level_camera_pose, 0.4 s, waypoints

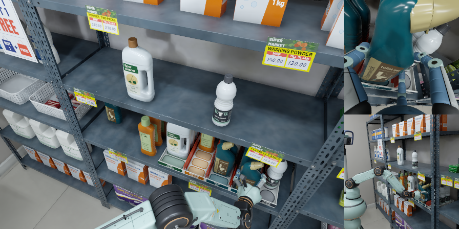R 363 953 590, 51 25 82, 85 -1 -53, 84, tips 0 -77 142, 27 20 150, -33 20 151. Base. Camera 1071, 0 69 72, 100 0 0
R591738397551525582585499447084t500500500i500500500m500500500 B500500500

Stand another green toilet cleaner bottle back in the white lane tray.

R591738397551525582585500447079t500481495i490490497m507491499
